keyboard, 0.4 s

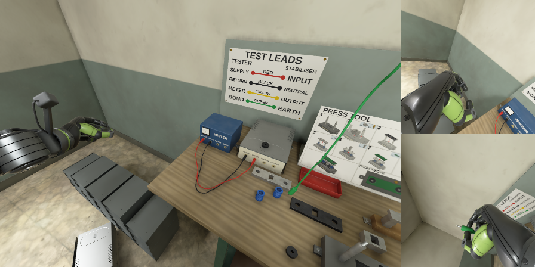R 293 -175 245, -83 -27 49, 51 0 86, 2, tips 18 34 107, 19 56 108, 7 45 62, -10 43 56, -22 41 51. L -283 289 417, 61 50 61, 70 0 -71, 12, tips 17 -28 106, 17 -67 108, 6 -43 74, -10 -40 66, -21 -39 60. Base. Camera 602, 0 59 80, 100 0 0

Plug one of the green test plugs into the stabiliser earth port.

R> a1 x2 L> a1 B 22 94 2.3
